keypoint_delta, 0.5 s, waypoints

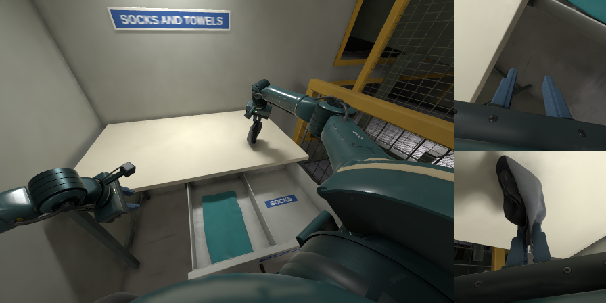R 153 367 712, 8 91 40, -89 -11 44, 8. L -290 400 273, 4 87 49, 53 40 -75, 38. Base. Head -35 38. Camera 1315, 0 62 79, 100 0 0

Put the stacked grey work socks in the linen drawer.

R547476361505512436524518447 L500500500500500500500500500
